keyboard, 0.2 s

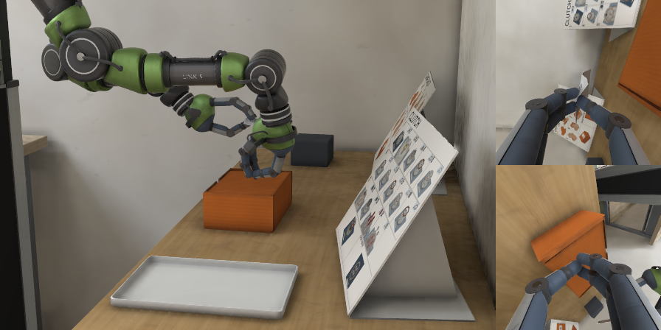R 13 358 1461, -32 79 52, -74 -55 39, 0, tips 0 -4 145, 12 6 146, -12 4 147. L -1 286 1685, 97 11 -21, -12 99 -5, 0, tips 0 5 145, 12 -7 147, -12 -7 146. Base. Camera 1367, 0 23 97, 100 1 0

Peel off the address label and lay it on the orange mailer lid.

R> d1 f1 w1 L> a14 f9 s46 k1 l1 thumb 0 1 1 index 0 -1 1 middle 0 -1 0
